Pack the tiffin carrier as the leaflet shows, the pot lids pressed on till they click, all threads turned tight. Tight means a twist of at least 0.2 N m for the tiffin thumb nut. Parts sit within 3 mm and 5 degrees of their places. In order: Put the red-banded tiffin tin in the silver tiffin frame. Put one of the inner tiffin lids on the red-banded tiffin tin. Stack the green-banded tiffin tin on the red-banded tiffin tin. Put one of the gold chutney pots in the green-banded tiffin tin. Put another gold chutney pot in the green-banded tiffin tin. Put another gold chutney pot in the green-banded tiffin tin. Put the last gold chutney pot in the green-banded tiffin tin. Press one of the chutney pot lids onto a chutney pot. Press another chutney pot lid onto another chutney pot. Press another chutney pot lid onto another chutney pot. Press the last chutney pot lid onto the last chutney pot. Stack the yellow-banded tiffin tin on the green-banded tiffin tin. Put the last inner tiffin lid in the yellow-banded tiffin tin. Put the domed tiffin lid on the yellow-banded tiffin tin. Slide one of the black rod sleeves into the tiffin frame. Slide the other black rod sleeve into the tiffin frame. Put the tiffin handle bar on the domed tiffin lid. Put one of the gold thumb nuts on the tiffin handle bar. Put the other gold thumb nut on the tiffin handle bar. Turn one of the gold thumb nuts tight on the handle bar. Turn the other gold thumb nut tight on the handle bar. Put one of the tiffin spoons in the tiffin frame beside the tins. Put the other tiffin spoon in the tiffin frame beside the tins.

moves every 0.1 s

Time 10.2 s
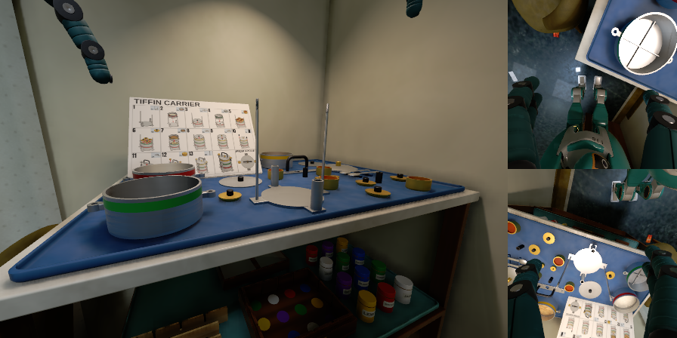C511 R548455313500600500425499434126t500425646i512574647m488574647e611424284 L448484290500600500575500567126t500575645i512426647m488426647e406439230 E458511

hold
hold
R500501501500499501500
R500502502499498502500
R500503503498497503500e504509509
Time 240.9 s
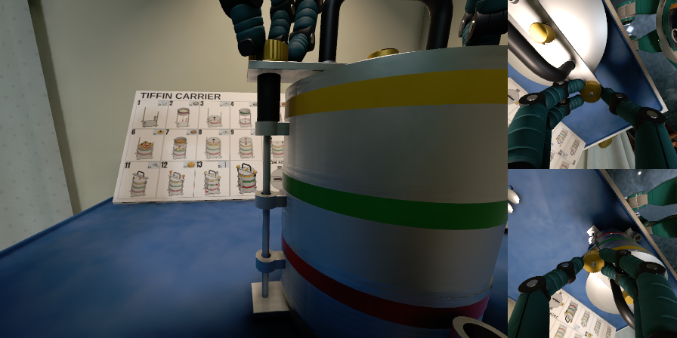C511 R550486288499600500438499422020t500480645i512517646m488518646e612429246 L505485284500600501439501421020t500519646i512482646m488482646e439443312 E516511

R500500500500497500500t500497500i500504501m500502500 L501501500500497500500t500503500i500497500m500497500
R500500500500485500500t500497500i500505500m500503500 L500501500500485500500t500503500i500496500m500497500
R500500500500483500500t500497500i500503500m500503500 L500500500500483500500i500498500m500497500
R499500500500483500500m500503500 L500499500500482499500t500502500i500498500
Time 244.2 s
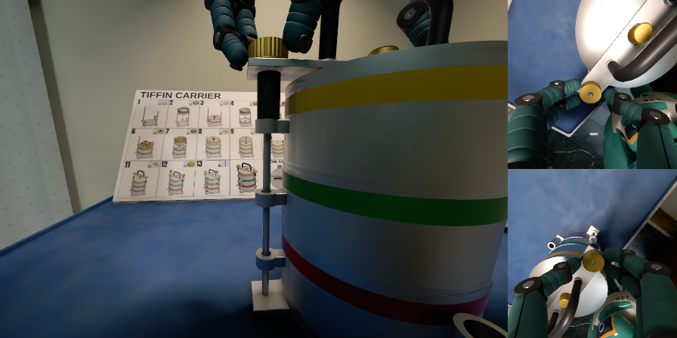C511 R549485288499600500561501421030t500476645i512523646m488522646e613437250 L506485284500600501563501422030t500524646i512478646m488477647e436432308 E516511

Rm500502501 Li500499501m500499500
Ri500501501
R500499500500502500500 L500500500500503500500
R500499500500507500500 L500500500500508500500
R500500500500508500500 L500500500500510500500
R500500500500505500500
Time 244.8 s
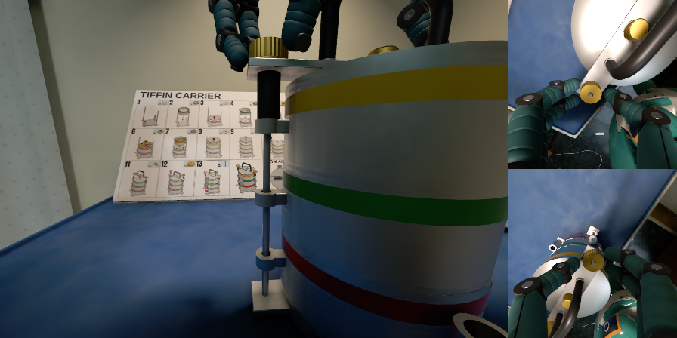C511 R549485288499600500555501416031t500476645i512524647m488524647e613437250 L506485284500600501556501417030t500524646i512477647m488476647e436433308 E516511

hold
hold
Rt500505500i500494500m500494500 Lt500494500i500506500m500506500
hold
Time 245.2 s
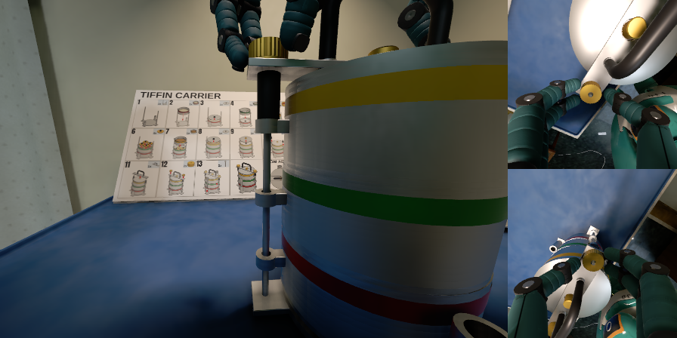C511 R549485288499600500554501416027t500478645i512521647m488521647e613436250 L506485284500600501554501416026t500522646i512479647m488479647e436433308 E516511

Rt500505500i500494500 Lt500494500i500506500
Rt500505500i500494500m500494500 Lt500495500i500506500m500506500
Rt500503499i500496499m500497499 Lt500491497i500507498m500507498
Rt500512495i500490496m500491496 Lt500482492i500514494m500514495
Rt500520491i500484493m500485494 Lt500479489i500517492m500516493
Ri500484493 Lt500482492i500514494m500514495
Rt500518492i500485494m500487495 L500500500t500484493i500513495m500512495
Rt500516493i500487495m500489496 Lm500513495
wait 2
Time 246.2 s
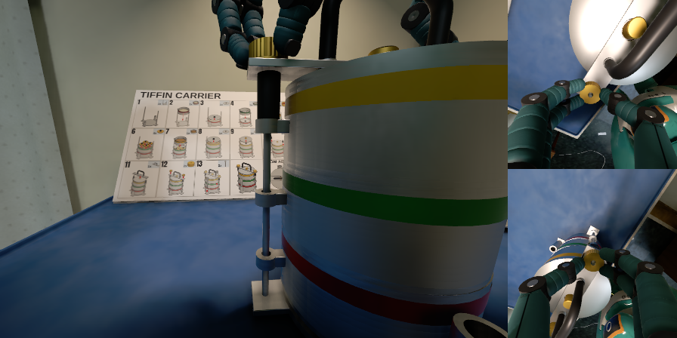C511 R549485288499600500554501416017t500482645i512517646m488516646e613436250 L506485284500600501554501416017t500517645i512483647m488483646e436433308 E516511

R500500501500508500500e499495498 L500500500500508500500t500483492i500514494
R500500501500516500500 L500500500500516500500
R500500500500519500500 L500500500500519500500
R501500500500519500500t500518492i500485494m500487495 L500500500500520500500
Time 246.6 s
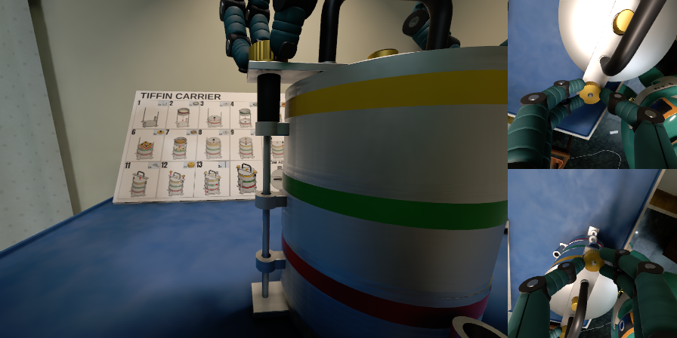C511 R549486288499600500538501407017t500482645i512517646m488516646e612435249 L506486284500600501538501408017t500517645i512483646m488483646e436435309 E516511

R501500500500520500500t500520491i500483493m500485494 L500499500500520500500t500482492i500516494m500514495
R500500500500519501500t500523489i500482492m500483493 L499500500500519501500t500481491m500515494
R499500500500514501500i500484493m500482493 L500500500500514500500
R498499500500510500500i500485494 L500499500500510500500
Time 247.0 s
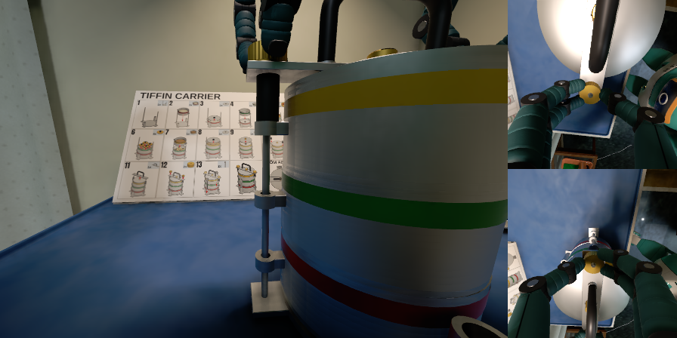C511 R550486288499600500513501401016t500483645i512514646m488517646e613434248 L506486284500600501514501401016t500517645i512483646m488483646e437438310 E516511

R498499499500508500500 L500499500500508500500
R498499499500507501500 L500500500500507500500
R500500500500498500500 L500500500500498500500
hold
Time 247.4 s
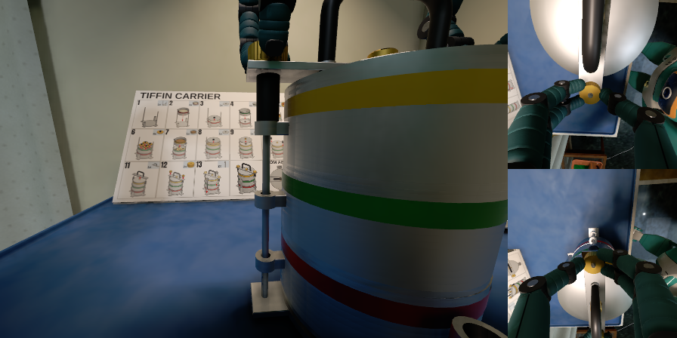C511 R550486288499600500508500400016t500483645i512514646m488517646e613434248 L506486284500600501509501400016t500517645i512483646m488483646e437438310 E516511

R499500500
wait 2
Rt500515494i500491497m500487496 Lt500487494i500510496m500510496
Rt500504499i500498499m500497499 Lt500497499i500503499m500502499
Rt500499500i500501500m500501500 Lt500501500i500499500m500499500
Rt500498500i500502500m500502500 Lt500502500i500498500m500498500
Rt500497500i500503500m500503500 Lt500503500i500497500m500497500
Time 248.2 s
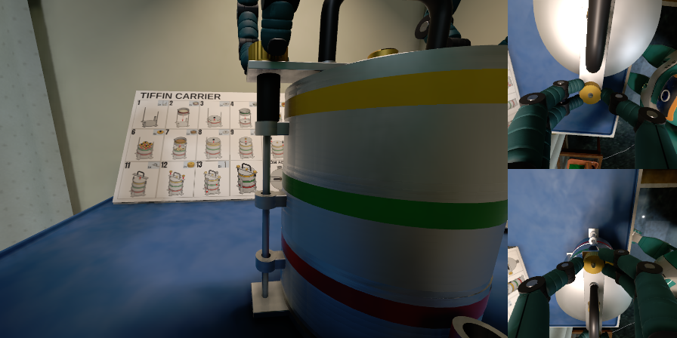C511 R550486288499600500510500400020t500480645i512516646m488519647e613434248 L506486284500600501511501401020t500519645i512481647m488481647e437438310 E516511

Rt500496500i500506500m500504500 Lt500505500i500496500m500496500
Rt500495500i500507500m500504500 Lt500505500i500495500m500495500
Rt500497500i500506500 Li500497500
Ri500503500 Lm500498500
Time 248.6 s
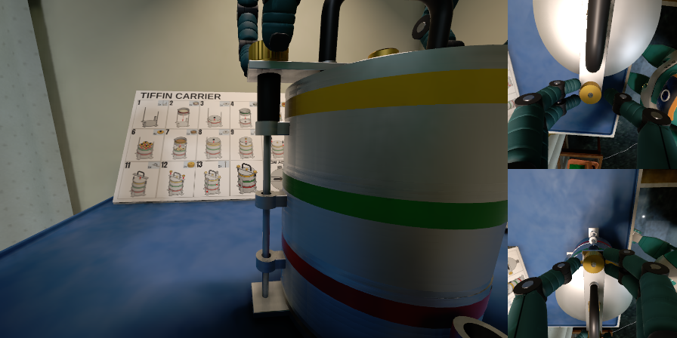C511 R550486288499600500509500400030t500476645i512522646m488523647e613434248 L506486284500600501510501401030t500524645i512477647m488477647e437438310 E516511

hold
R500500500500496500500 L500500500500496500500
R499500500500483500500 L500500500500483500500
R499500500500473499500 L500499501500473499500
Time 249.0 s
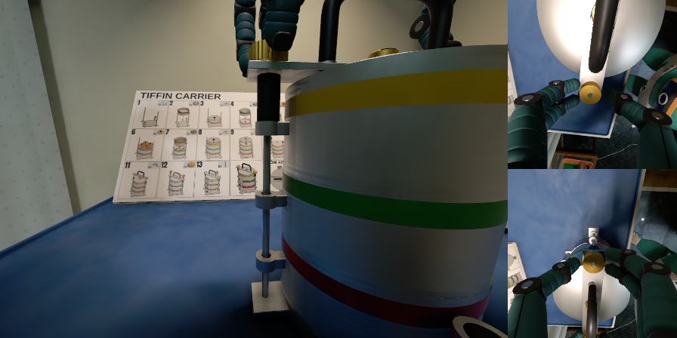C511 R550486288499600500520501402031t500476645i512523646m488524647e613435249 L506486284500600501521501402031t500524645i512477647m488476647e437437310 E516511

R498500500500476499500 L500499501500476499500
R498500500500485500500 L500500501500484500500
R499500500500493500500
L501500500500498500500
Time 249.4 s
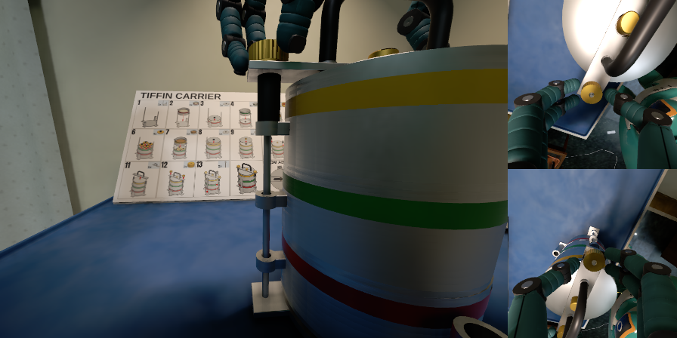C511 R549486288499600500543501410031t500476645i512523646m488524647e612436250 L506485285500600501545501411031t500524645i512477647m488476647e436436309 E516511

hold
Rt500504500i500496500m500495500 Lt500495500i500505500m500505500
Lt500491500
Rt500504500i500496500m500495500 Lt500496500i500505500m500505500
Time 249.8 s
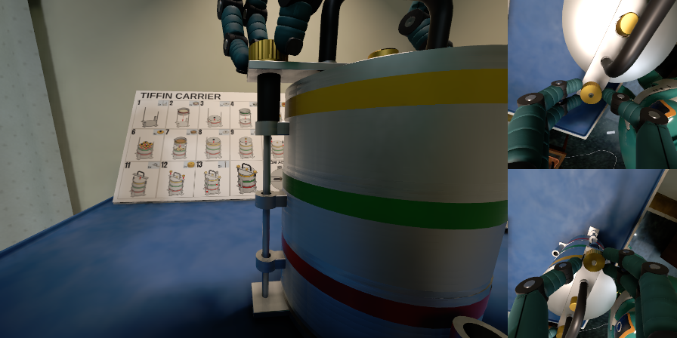C511 R549486288500600500544500410024t500479645i512520646m488520647e612436250 L506485284500600501545501411022t500520645i512480647m488480647e436436309 E516511

Rt500504500i500496500m500494500 Lt500496500i500505500m500505500
Rt500504500i500495500m500495500 Lt500501500i500505500m500502500
Rt500504500i500500501m500499500 Lt500492497i500505498m500505498
Rt500506498i500495498m500494498 Lt500482492i500512495m500513495
Rt500516493i500487495m500486494 Lt500473487i500518492m500520492
R500500500500502500500t500523488i500481491m500480491 L500500500500502500500t500474487i500518492m500519492
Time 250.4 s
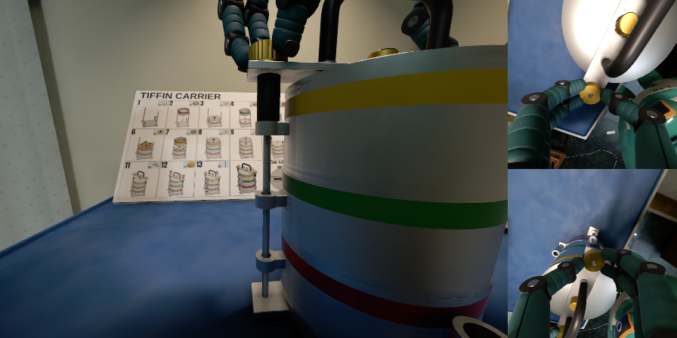C511 R549486288500600500544500410018t500482645i512518646m488517647e612436250 L506486284500600501545501411017t500517645i512484646m488482646e437436309 E516511

R500500500500509500500t500522489i500482493m500482492 L499500500500509500500t500474487i500518492m500520492e500499499
R500499500500516500500t500523489i500481493m500481493 L499500500500516500500
R500499500500519501500t500524488i500480492m500480492e500494496 L499499500500519500500
R500499500500519501500 L500500500500519500500m500518492
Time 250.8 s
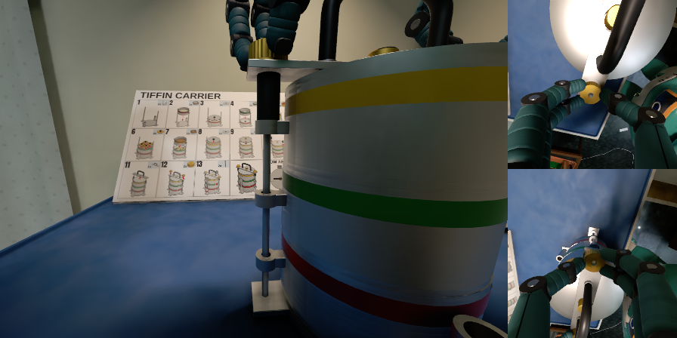C511 R549486288499600500526500403017t500483645i512517646m488516646e612435249 L506485284500600501527501404016t500517645i512484646m488484646e436437309 E516511

R500499500500520500500 L500500500500519500500
R499499499500519500500t500523489i500482493 L500499500500519500500
R499499499500518500500 L500499501500519500500
R499499500500516500500i500484494m500480492 L500499501500517500500
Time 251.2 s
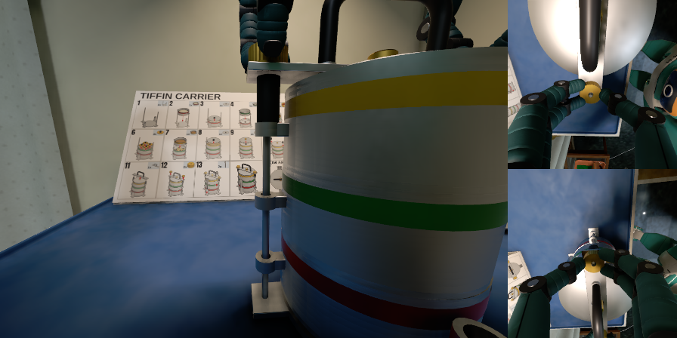C511 R550486288500600500499500400016t500483645i512515646m488517647e612434248 L505486284500600501500501400016t500517645i512483646m488484645e437439311 E516511

R499500500500510500500t500522490i500485494 L500500500500510500500
hold
hold
Rt500514494i500490496m500487495 Lt500483493i500513495m500512496
Rt500503499i500498499m500497499 Lt500496499i500503499m500503499
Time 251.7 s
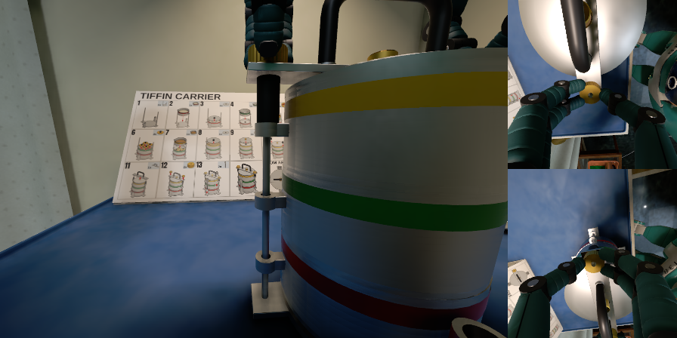C511 R550486288500600500490500400018t500482645i512517646m488517647e612434248 L506486284500600501492501400018t500518645i512483646m488483646e437440311 E516511

Rt500499500i500501500m500501500 Lt500501500i500499500m500499500
Rt500498500i500502500m500502500 Lt500502500i500498500m500498500
Rt500497500i500503500m500503500 Lt500503500i500497500m500497500
R499500500t500496500i500505500m500506500 Lt500503500i500497500m500497500
Rt500495500i500505500 Li500497500m500497500
Rt500497500 Lt500502500
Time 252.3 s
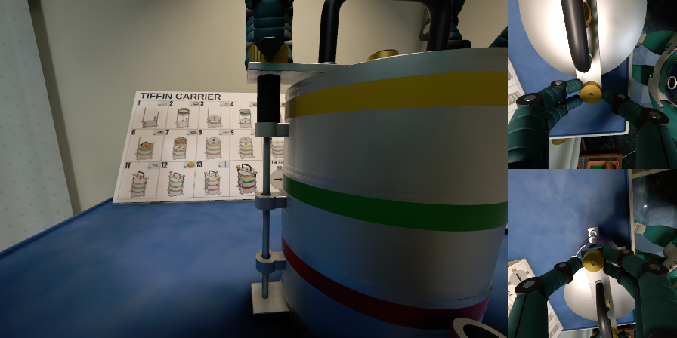C511 R549486288500600500490500400028t500477645i512521646m488523647e612433248 L506486284500600501492501400025t500521645i512479646m488479646e437440311 E516511

Rm500501499 Lt500502500i500498500m500498500
Lt500502500
R500500500500496500500 L500500501500496500500
R499500500500482500500 L501500501500482500500t500501500m500499500
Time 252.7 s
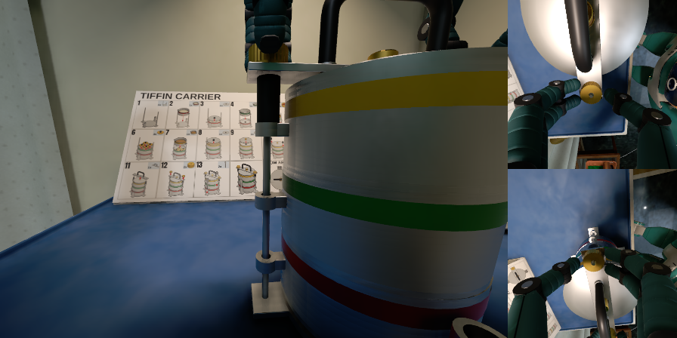C511 R549486288500600500496500400031t500476645i512523646m488523646e612434248 L506486284500600501497501400029t500524645i512477646m488478646e437440311 E516511

R499500499500469500500 L501499501500469500500i500499500e498489495
R499500499500464500500e501506503 L501499500500463500500t500501500
R499500500500466500500 L501500500500466499500
R499500500500475500500 L500500500500475499500
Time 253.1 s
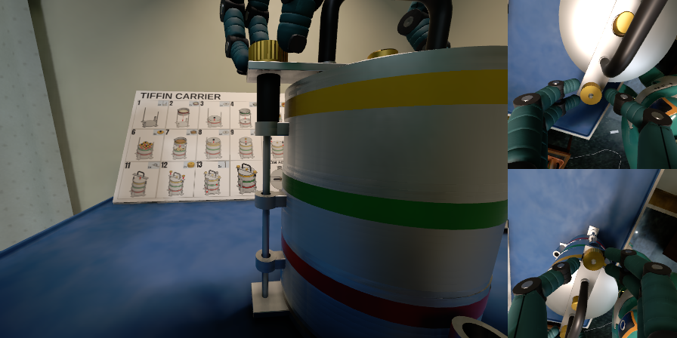C511 R549486288499600500544500410031t500476645i512523646m488523646e612436250 L506486285500600501545501411031t500524645i512477646m488477646e436436309 E516511

R500500500500485500500 L500500500500484500500
R500500500500493500500
hold
L500500500500500500500
Rt500504500i500496500m500495500 Lt500495500i500505500m500505500
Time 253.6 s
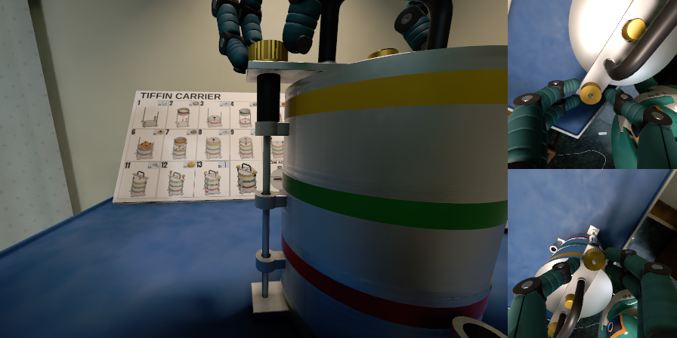C511 R549486288499600500552500415031t500476645i512523646m488523646e612437250 L506485285500600501554501416031t500525645i512477646m488477646e436435309 E516511

Rm500491500 Lt500499500i500501500m500500501
Rt500504500i500496500m500494500 Lt500492498i500506499m500506499
Rt500504500i500496500m500496500 Lt500496500i500504500m500504500
Rt500504500i500501500m500497500 Lm500505500
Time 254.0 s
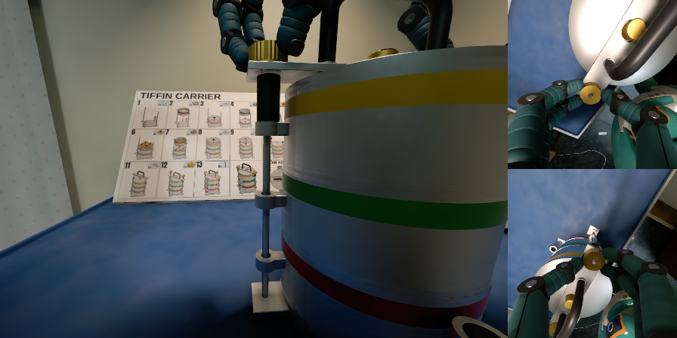C511 R549486288499600500552500415021t500481645i512520647m488517646e612437250 L506485285500600501554501416021t500519645i512482646m488481646e436435309 E516511

Rt500504500i500501500 Lt500503501i500503500m500499500
Rt500506498i500494498m500495498 Li500504500
Rt500514494i500486496m500488496 Lt500491497i500506498m500507498
Rt500517492i500484495m500485494 Lt500481492i500512495m500515495
Ri500486495 Lt500475488i500517492m500520492
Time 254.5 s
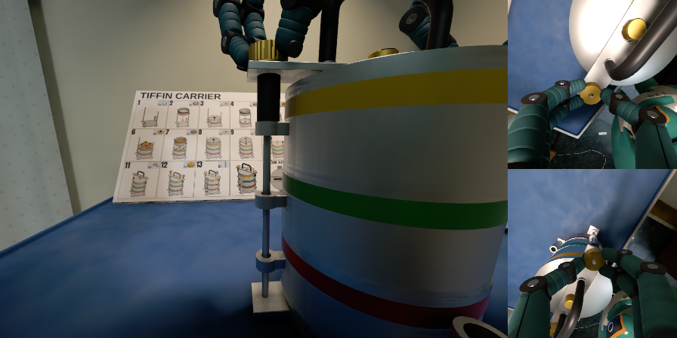C511 R549486288499600500552500415017t500483645i512519646m488515646e612437250 L506486285500600501554501416017t500517644i512484645m488483646e436435309 E516511

Rt500517492i500485495 Lt500483493i500513495m500514495
Rt500517493i500486495 Lt500483493m500514495
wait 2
R500500500500507500500
R500500500500515500500
R501499500500519500500e499493496
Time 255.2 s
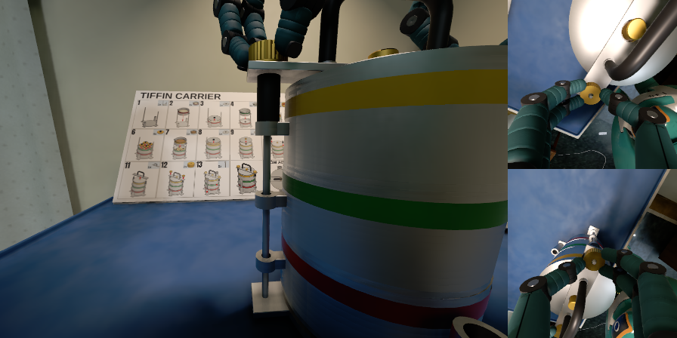C511 R549486288499600500543500410016t500483645i512519646m488515646e612437250 L506486285500600501554501416017t500517644i512484645m488483646e436435309 E516511

R501499500500519500500
R500500500500519500500t500520491i500484494m500485494
R500500500500518500500t500522489i500483494m500483493
R500500499500514500500t500523489i500482494m500482493
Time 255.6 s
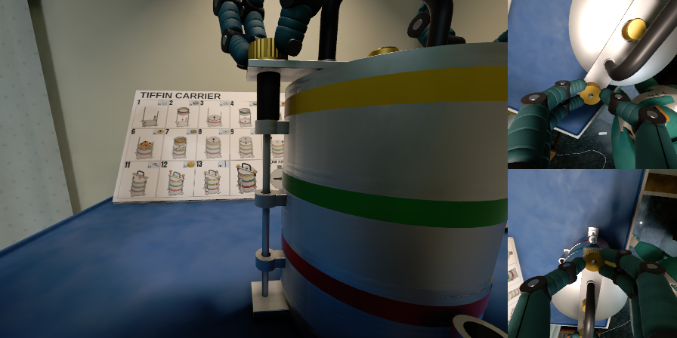C511 R549486288500600500520500402016t500483645i512518646m488515646e612434249 L506485285500600501554501416017t500517644i512484645m488483646e436435309 E516511

R500500500500497500500
hold
hold
hold
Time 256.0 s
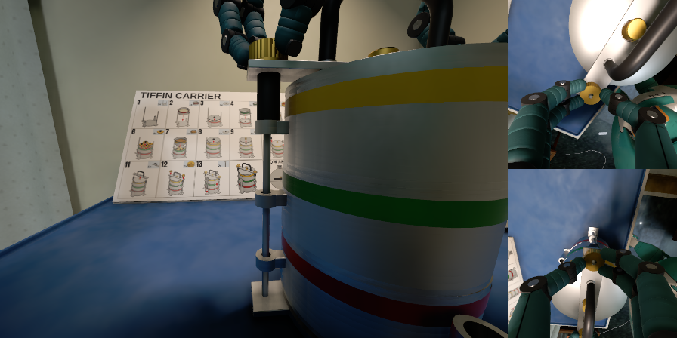C511 R549486288500600500521500402016t500483645i512518646m488514646e612435249 L506485285500600501554501416017t500517644i512484646m488483646e436435309 E516511

hold
Rt500521490i500483494m500484493 L500500500500508500500
L500500500500516500500
L500500500500519500500
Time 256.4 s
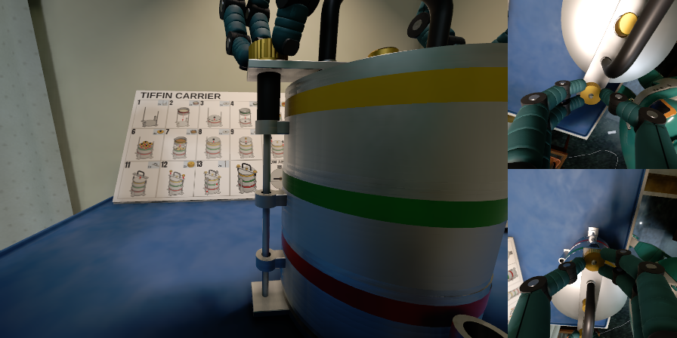C511 R549486288500600500521500402016t500483645i512518646m488514646e612435250 L506485285500600501541501409016t500517644i512485645m488483646e437436309 E516511

Rt500520491i500485494m500485494 L499500500500519500500t500480492i500514495m500516494
L499500500500519500500t500478490i500516494m500518493
L500500500500518500500t500475488i500518492m500519492
L500500500500514501500
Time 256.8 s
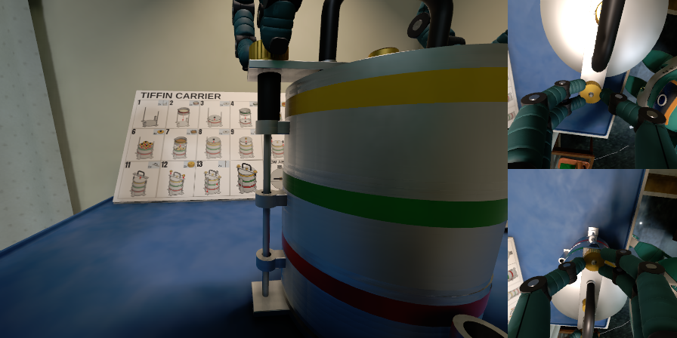C511 R549486288500600500521500402016t500483645i512518646m488514646e612435250 L506485284500600501516501401016t500517645i512484646m488485645e437438311 E516511

R500500500500500500500 L501500500500494500500i500519492m500517493
hold
hold
hold
hold
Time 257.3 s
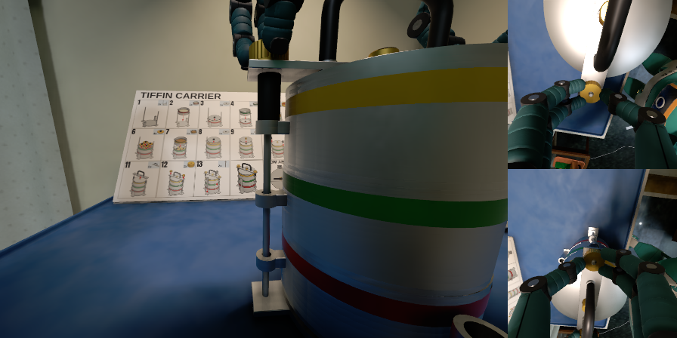C511 R549486288500600500521500402016t500483645i512518646m488514646e612435250 L505485284500600501523501403016t500517645i512484646m488485646e437438310 E516511

L501500501500504500500
L501500501500508500500
L501500501500509500500
L501500500500509499500
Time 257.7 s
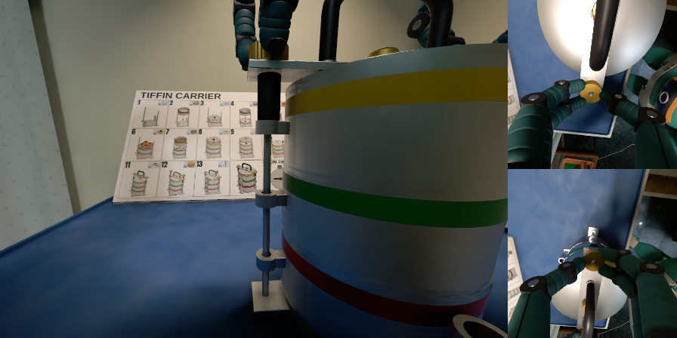C511 R549486288500600500521500402016t500483645i512518646m488514646e612435250 L505485284500600501515501401016t500517645i512484646m488486645e437439311 E516511

L501500500500509499500t500477489m500515494
L502500500500508500500
L502500500500506500500
L502500500499504500500
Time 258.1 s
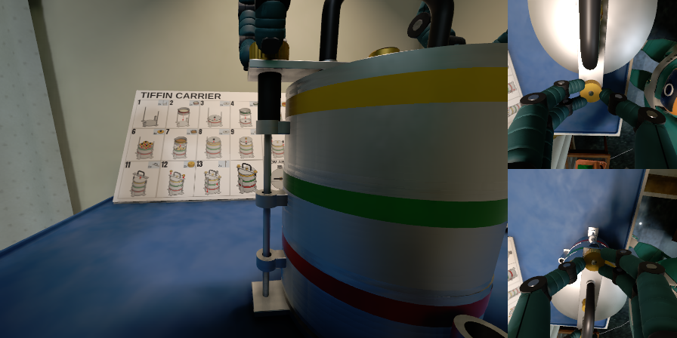C511 R549486288500600500521500402016t500483645i512518646m488514646e612435250 L505485284500600502503502400015t500517645i512483646m488487645e437440311 E516511

L502500500499503500500m500513494
L503500500500503500500
hold
L503500500500503499500
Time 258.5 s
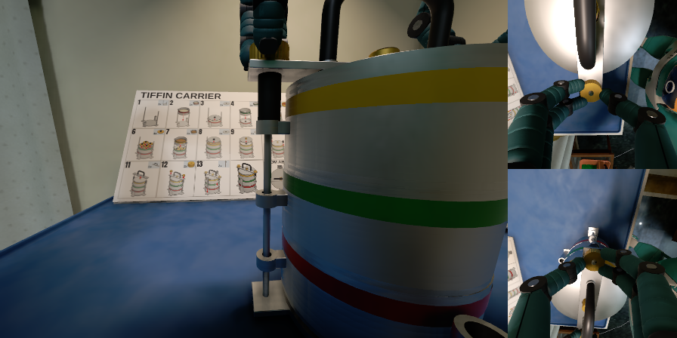C511 R549486288500600500521500402016t500483645i512518646m488514646e612435250 L505485284499600501500501400015t500517645i512483646m488487645e438441311 E516511

hold
L503500500500502500500
L503500500500503500500
hold
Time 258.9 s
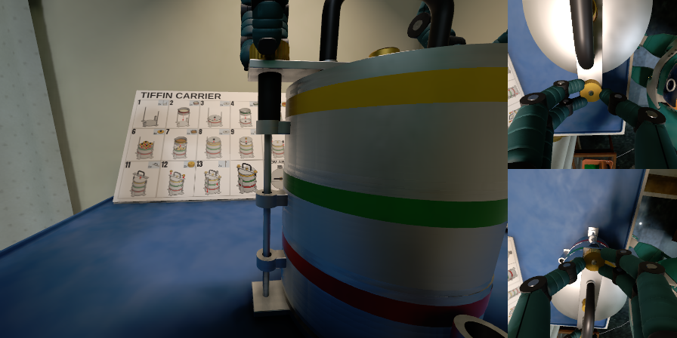C511 R549486288500600500521500402016t500483645i512518646m488514646e612435250 L505485284499600501497501400015t500517645i512483646m488487645e438441312 E516511

L503500500500503499500
hold
R501500500500500500500 L501500500500499500500
hold
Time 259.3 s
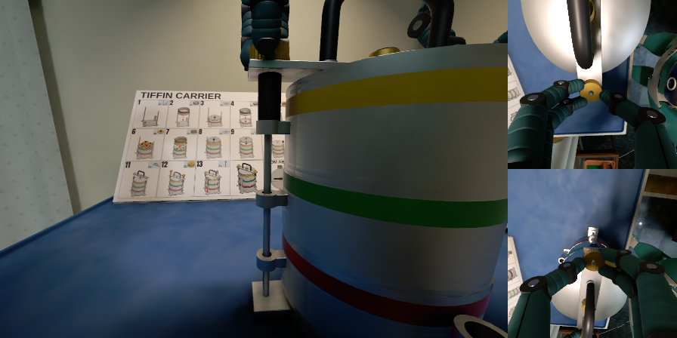C511 R549486288500600500522500402016t500483645i512518646m488514646e612435250 L505485284500600501496501400015t500517645i512483646m488487645e438441312 E516511

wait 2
Lm500512495
Rt500510496i500492497m500492497 Lt500488496i500511497m500506498
Rt500501500i500499500m500499500 Lt500501500i500501500m500501500
Rt500499500i500501500m500501500 Lt500502500i500499500m500498500
Rt500498500i500503500m500503500 Lt500503500i500498500m500497500
Rt500497500i500504500m500504500 Lt500503500i500497500m500496500
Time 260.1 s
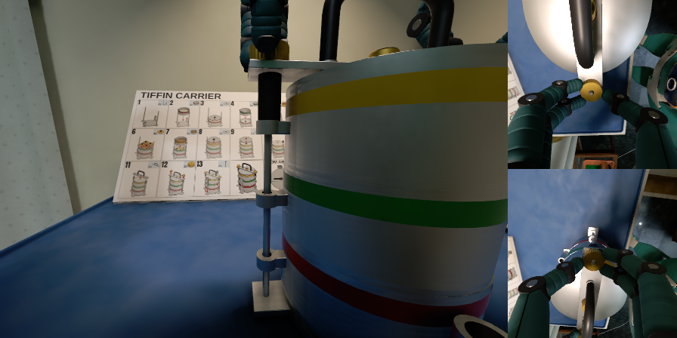C511 R549486288500600500521500402021t500480645i512520647m488517646e612435250 L505485284500600501496501400021t500520645i512480647m488484646e438441312 E516511

Rt500495500i500505500m500507500 Lt500504500i500495500m500493500
Rt500494500m500508500 Li500496500m500492500
Rt500496500i500502500 Lt500503500m500493501
Rm500503500 Lm500496501
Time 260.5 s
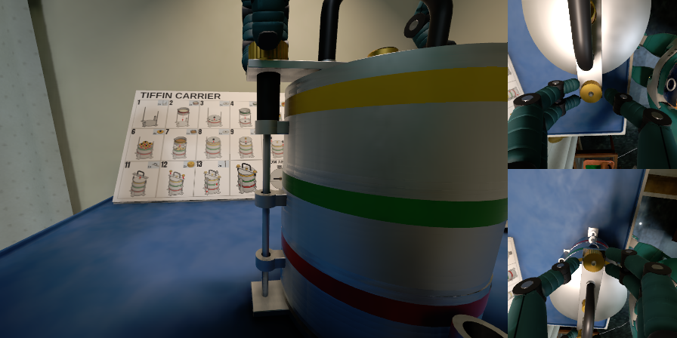C511 R549486288500600500521500402032t500475645i512524647m488524646e612435249 L505485284500600501496501400030t500524645i512476647m488477646e438441312 E516511

Lm500499501
Rm500499500
R499499500 L500499500
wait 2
R501493500 L499493500
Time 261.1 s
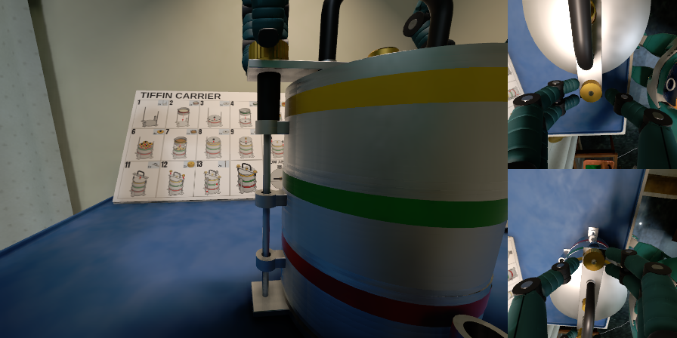C511 R549485288500600500521500402032t500475645i512524647m488524646e612435250 L505485284500600501496501400032t500525645i512476647m488476647e438441311 E516511

R501480501500499498500 L499481500
R505473503500499495500 L493477497
R512475508500498492500 L482482491
R523484515500497489500t500505500i500495500m500496500 L473496488
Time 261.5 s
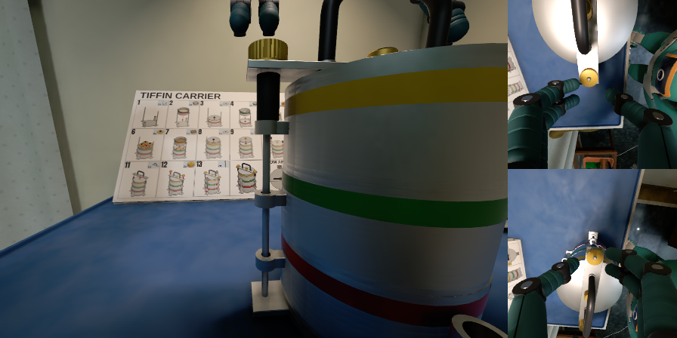C511 R552476290506600500523498403032t500475645i512524647m488524646e609431250 L501477283500600501496501400032t500525645i512476647m488476647e435437310 E516511

R533494521500496486500e493488497 L469513486
R539506525499496485500i500495500m500496500e493484494 L473522487e474507497
R540516525499496485500m500498500e495493499 L479522490e480507498
R537525524500496485500t500509497i500493498m500493498e496500505 L488516495e488506498
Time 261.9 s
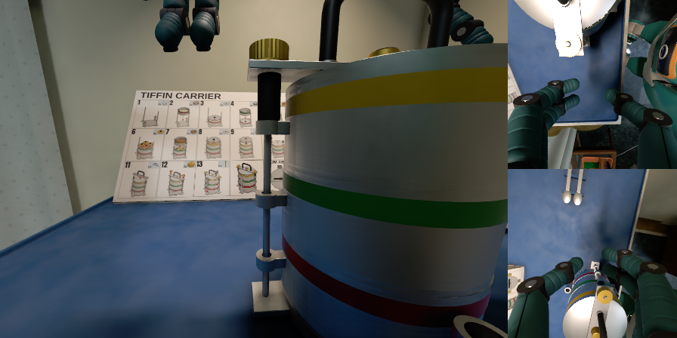C511 R568477299527596499528492404023t500480645i512519647m488520646e607427249 L490484277500600502496502400032t500525645i512476647m488476647e424440308 E516511

R535534523500496484500t500502500i500498500m500499500e495504508 L495509498
R533536522499496484500t500507498i500494498m500495499e495507511 L499502500
R532538520499496485500t500497502i500502501m500501501
R531538520499496485500t500497501m500501501
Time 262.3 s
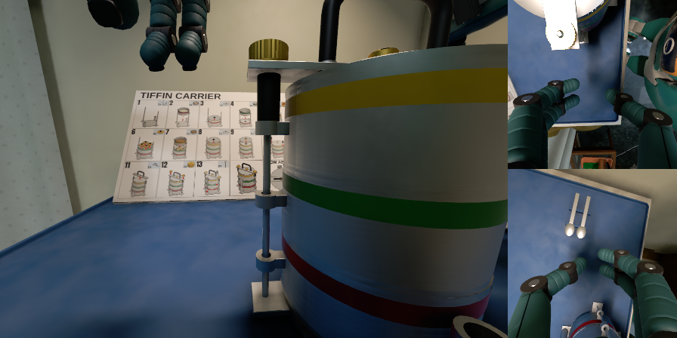C511 R583492308548588499530483406013t500485644i512515646m488516646e605430254 L489487277500600502496502400032t500525645i512476647m488476647e423440308 E516511

R532539520498496485500
R532537521498496484500
R532537520499496484500
R531537520499497485500
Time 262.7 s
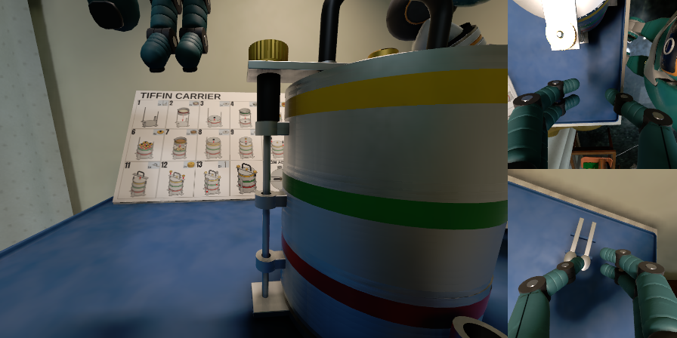C511 R596506316565576499530473408019t500481645i512518647m488517647e602439262 L489487277500600501496501400032t500525645i512476647m488476647e423441308 E516511

R531538520498497485500
R528535518498497486500
R522528514498497489500e489520514
R514518509499498493500
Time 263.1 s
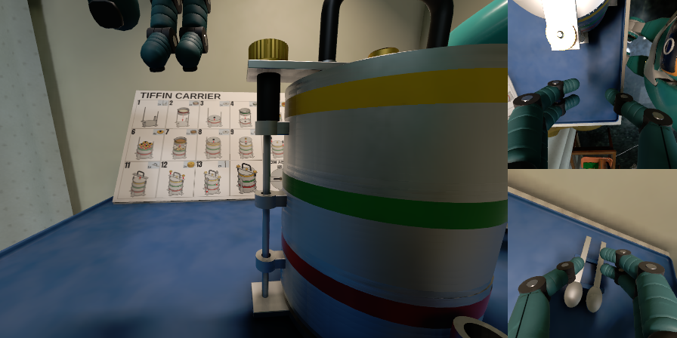C511 R611522324580560499527463411020t500481645i512518647m488518647e598450269 L489486277500600501496501400032t500525645i512476647m488476647e423440308 E516511

R506508504
hold
hold
hold
